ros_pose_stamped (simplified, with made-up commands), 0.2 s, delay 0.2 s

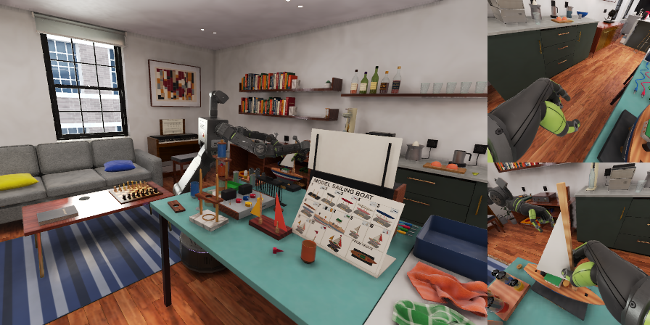R 507 -473 1006, -27 61 -75, 91 42 2, 0, tips 18 45 123, 24 57 125, 8 55 123, -10 40 60, -21 39 55. L 622 -224 973, -13 -65 -75, -98 18 2, 30, tips 15 -16 124, 15 -77 125, 7 -44 74, -10 -40 66, -21 -39 60. Base. Camera -547 -1875 1404, 41 88 -24, 91 -42 3
right_pose: {position: {x: 0.5072, y: -0.4735, z: 1.0059}, orientation: {x: -0.502, y: -0.789, z: -0.198, w: 0.294}}
right_gripper: {position: 0.0000}
right_thumb: {thumb_x: 0.0179, thumb_y: 0.0448, thumb_z: 0.1230}
right_index: {index_x: 0.0237, index_y: 0.0567, index_z: 0.1245}
right_middle: {middle_x: 0.0076, middle_y: 0.0554, middle_z: 0.1229}
right_ring: {ring_x: -0.0096, ring_y: 0.0400, ring_z: 0.0604}
right_little: {little_x: -0.0210, little_y: 0.0394, little_z: 0.0548}
left_pose: {position: {x: 0.6217, y: -0.2238, z: 0.9732}, orientation: {x: 0.603, y: -0.715, z: 0.220, w: 0.277}}
left_gripper: {position: 0.0296}
left_thumb: {thumb_x: 0.0150, thumb_y: -0.0161, thumb_z: 0.1241}
left_index: {index_x: 0.0153, index_y: -0.0774, index_z: 0.1254}
left_middle: {middle_x: 0.0066, middle_y: -0.0440, middle_z: 0.0738}
left_ring: {ring_x: -0.0097, ring_y: -0.0400, ring_z: 0.0660}
left_little: {little_x: -0.0215, little_y: -0.0391, little_z: 0.0597}
base: {forward: 0.0000, left: 0.0000, turn_left: 0.000}

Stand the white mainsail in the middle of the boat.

right_pose: {position: {x: 0.5074, y: -0.4739, z: 0.9955}, orientation: {x: -0.503, y: -0.788, z: -0.197, w: 0.295}}
right_thumb: {thumb_x: 0.0179, thumb_y: 0.0664, thumb_z: 0.1129}
right_index: {index_x: 0.0212, index_y: 0.0440, index_z: 0.1195}
right_middle: {middle_x: 0.0058, middle_y: 0.0452, middle_z: 0.1175}
right_ring: {ring_x: -0.0096, ring_y: 0.0410, ring_z: 0.0574}
right_little: {little_x: -0.0210, little_y: 0.0404, little_z: 0.0528}
left_pose: {position: {x: 0.6226, y: -0.2242, z: 0.9735}, orientation: {x: 0.603, y: -0.715, z: 0.221, w: 0.276}}
left_gripper: {position: 0.0297}
left_thumb: {thumb_x: 0.0151, thumb_y: -0.0160, thumb_z: 0.1241}
left_middle: {middle_x: 0.0066, middle_y: -0.0440, middle_z: 0.0739}
left_ring: {ring_x: -0.0098, ring_y: -0.0400, ring_z: 0.0661}
left_little: {little_x: -0.0214, little_y: -0.0389, little_z: 0.0591}
base: {forward: 0.0001, left: 0.0001, turn_left: 0.000}
